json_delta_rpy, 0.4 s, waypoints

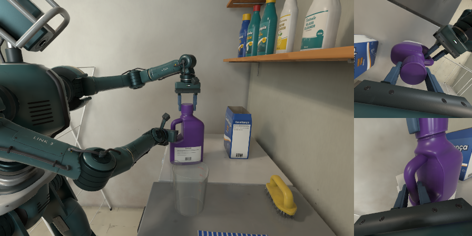R 468 326 155, 32 93 -19, 94 -33 0, 24. L 532 338 270, 0 1 -100, -99 -17 -1, 57. Camera 539 -595 474, -6 96 -26, 100 6 0

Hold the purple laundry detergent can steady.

{"right": {"position": {"x": 0.1, "y": 1.5, "z": -0.9}, "rotation": {"roll": -0.1, "pitch": 0.2, "yaw": 0.0}, "grip": 0.00}, "left": {"position": {"x": -1.3, "y": -1.9, "z": 4.5}, "rotation": {"roll": -0.2, "pitch": 0.1, "yaw": 25.8}, "grip": 0.42}}
